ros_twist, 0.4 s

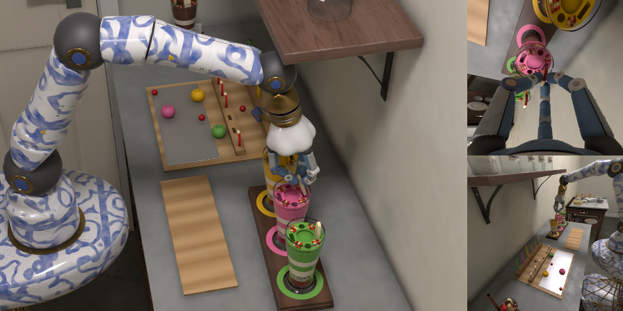R 562 -138 1045, 23 -5 -97, 97 -2 23, 7, tips 0 -13 147, 9 5 147, -10 6 147. Base. Camera 205 -1151 2053, 16 73 -67, 98 -21 0

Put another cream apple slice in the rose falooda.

twist: {linear: {x: 0.000, y: 0.000, z: -0.001}, angular: {x: 0.06, y: 0.01, z: -0.18}}
gripper: {position: 0.000}
thumb: {thumb_x: 0.000, thumb_y: 0.000, thumb_z: 0.000}
index: {index_x: 0.000, index_y: 0.000, index_z: 0.000}
middle: {middle_x: 0.000, middle_y: 0.000, middle_z: 0.000}
cmd_vel: {linear: {x: 0.000, y: 0.000}, angular: {z: 0.000}}
